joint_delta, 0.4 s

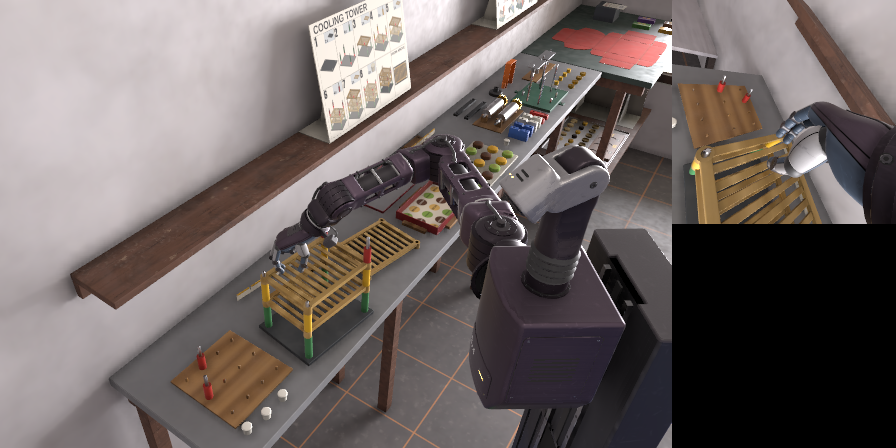R joints 88 88 -95 120 61 -56 45, 443 -349 227, 0 0 -100, 100 -6 0, 28, tips 13 19 105, 20 59 105, 5 59 105, -8 34 55, -18 33 50. Torso joints 745. Base. Camera 374 610 1090, -2 -79 -61, -100 2 1

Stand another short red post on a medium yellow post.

R468300471332435522601501t500500500i500500500r500500500l500500500
